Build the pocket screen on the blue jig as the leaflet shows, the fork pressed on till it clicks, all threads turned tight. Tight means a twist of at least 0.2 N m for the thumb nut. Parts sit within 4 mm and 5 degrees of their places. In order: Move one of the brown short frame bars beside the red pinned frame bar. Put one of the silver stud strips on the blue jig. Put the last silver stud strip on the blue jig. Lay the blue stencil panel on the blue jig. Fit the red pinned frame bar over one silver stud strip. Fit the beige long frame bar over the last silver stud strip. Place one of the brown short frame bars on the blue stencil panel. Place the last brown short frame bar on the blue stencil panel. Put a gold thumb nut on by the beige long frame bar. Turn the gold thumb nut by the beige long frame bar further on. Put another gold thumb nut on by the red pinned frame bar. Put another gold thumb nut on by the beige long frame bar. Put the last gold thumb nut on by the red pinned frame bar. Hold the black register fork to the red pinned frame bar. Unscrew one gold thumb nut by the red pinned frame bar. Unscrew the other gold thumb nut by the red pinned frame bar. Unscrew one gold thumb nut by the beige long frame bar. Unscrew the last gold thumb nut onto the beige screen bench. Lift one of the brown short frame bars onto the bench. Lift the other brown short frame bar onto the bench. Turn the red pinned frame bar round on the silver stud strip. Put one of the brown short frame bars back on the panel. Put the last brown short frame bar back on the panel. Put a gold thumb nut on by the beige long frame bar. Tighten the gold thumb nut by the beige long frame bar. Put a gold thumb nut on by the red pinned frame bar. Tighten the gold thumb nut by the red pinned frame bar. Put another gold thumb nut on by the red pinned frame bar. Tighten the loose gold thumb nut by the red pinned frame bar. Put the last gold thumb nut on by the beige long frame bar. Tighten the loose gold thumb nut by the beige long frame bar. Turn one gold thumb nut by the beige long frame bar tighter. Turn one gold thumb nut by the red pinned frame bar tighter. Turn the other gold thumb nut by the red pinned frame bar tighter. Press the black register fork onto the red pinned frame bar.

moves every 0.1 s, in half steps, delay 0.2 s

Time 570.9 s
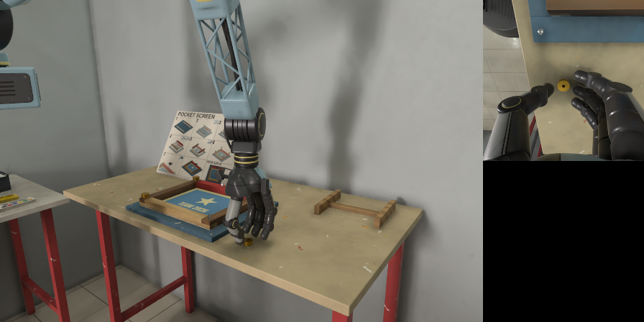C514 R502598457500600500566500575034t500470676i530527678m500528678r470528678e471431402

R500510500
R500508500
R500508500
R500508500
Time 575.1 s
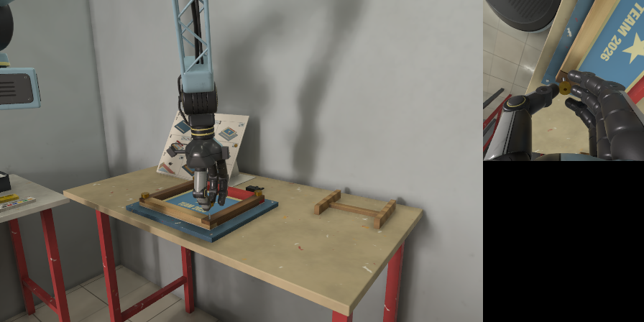C514 R475582475502600508524492597020t500480674i530516676m500524678r470515676e467416407

hold
R500502498
R500506498
R500510498
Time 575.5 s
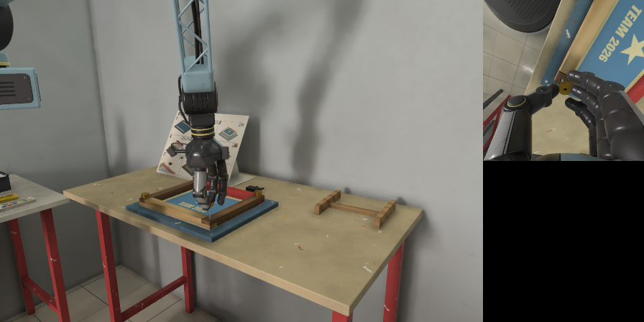C514 R475582476502600509524491597020t500480675i530515676m500523678r470515676e467416406

R500512498
R500512498
R500510500
R500510500
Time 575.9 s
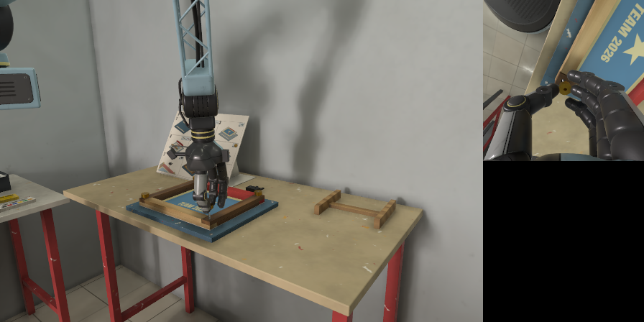C514 R475584475502600509524491597020t500480675i530515676m500523678r470515676e468418406

R500510500498500498500
R500508500
R498506500t500507498m500487496r500499500
R500504500
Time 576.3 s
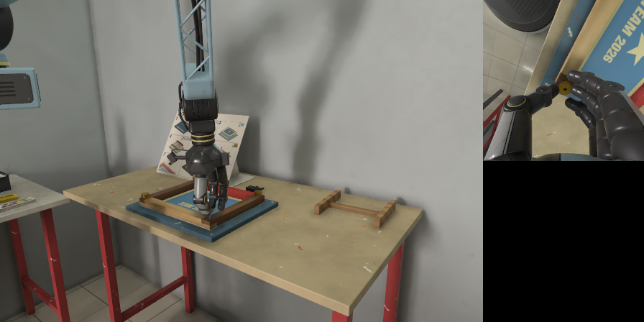C514 R475586475502600508524492597020t500480675i530515676m500523678r470515676e468420407

R500504500
R500504502
R500506502
R500508500
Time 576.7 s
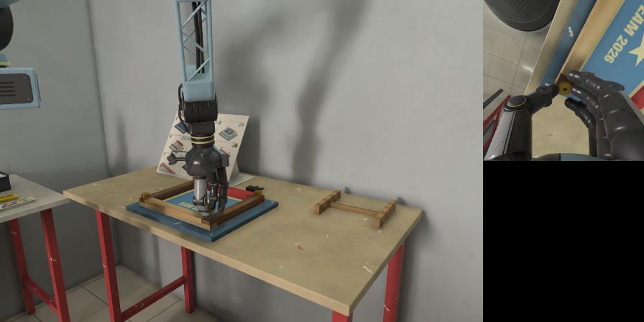C514 R475587475503600508524492597020t500480675i530515676m500523678r470514676e469421407

R500510500e505514495
R500510500
R500508500
R498508500
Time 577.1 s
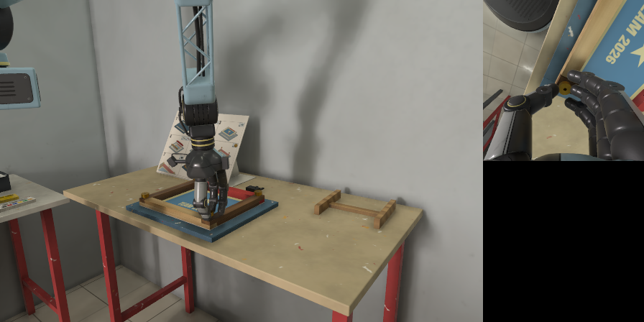C514 R475589475503600508524492597020t500480675i530515676m500523678r470514676e470422407

R500500500t500506498
R500498500
hold
hold
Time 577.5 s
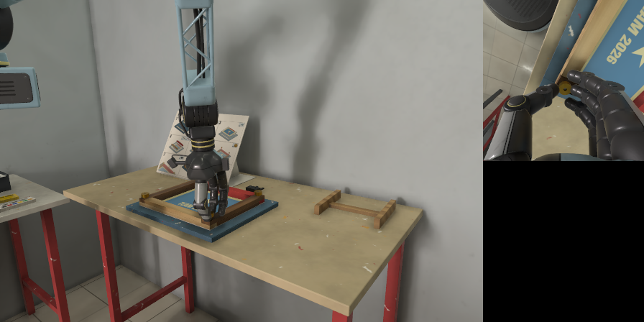C514 R475589475503600508524492597020t500480675i530515676m500523678r470514676e470424407

Rm500487496
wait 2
R498500500496514502500t500508498i500499500m500486496
R496500502491534505500r500499500
R496500502491554505500
R496500502496570504500i500499500e503516492
